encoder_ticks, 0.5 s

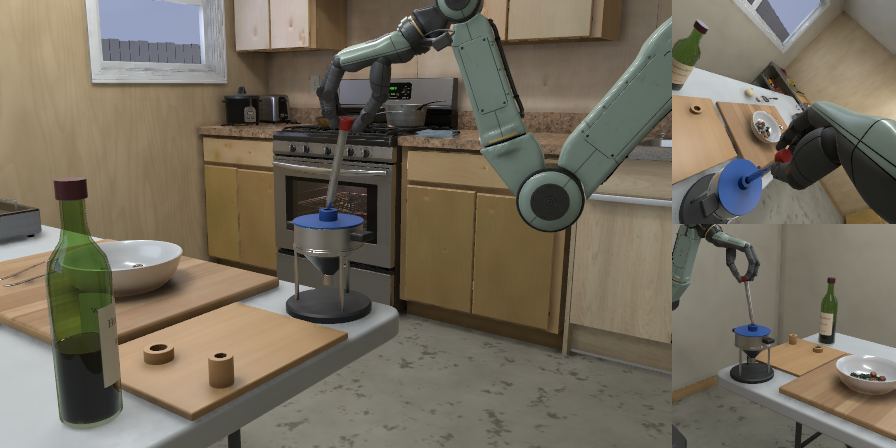R joints -29 30 130 2 -106 -14, 570 289 348, 32 4 -95, 72 64 27, 20, tips 20 37 148, 28 75 150, 5 77 150, -16 70 145. Torso joints 589. Camera -214 1046 403, 72 -67 -21, -68 -73 -1
1722,2384,3531,2074,837,1893,20,20,37,148,28,75,150,5,77,150,-16,70,145,589

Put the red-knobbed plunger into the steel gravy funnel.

1727,2361,3522,2077,874,1891,5,21,58,141,27,63,146,6,68,147,-16,70,145,589
